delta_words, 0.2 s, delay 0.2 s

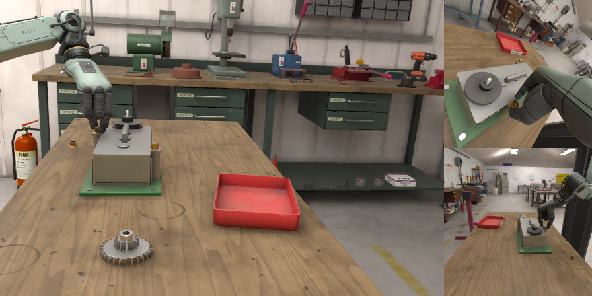R -300 259 1110, 0 100 0, 64 0 -77, 12, tips 20 34 148, 21 79 150, 8 52 89, -13 48 80. Base. Camera 364, 1 26 96, 100 -6 0

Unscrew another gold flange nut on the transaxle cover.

R right 0 ccw 1 close 7t500504500i501492500m500500500r500500499 B500500500
